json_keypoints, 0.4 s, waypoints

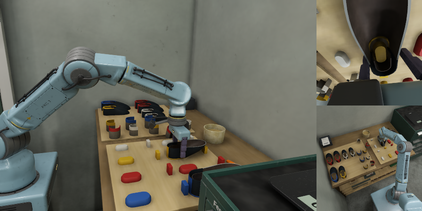R 646 -136 47, 0 -1 -100, 0 -100 1, 64. Camera 357 -820 416, 29 92 -28, 96 -29 3
{"arm": {"points": [645.5, -134.4, 167.4, 646.2, -93.5, 47.0, 646.0, -177.5, 47.8]}}

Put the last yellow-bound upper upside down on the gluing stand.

{"arm": {"points": [646.1, -130.6, 195.4, 646.7, -89.8, 74.9, 646.5, -173.9, 75.8]}}
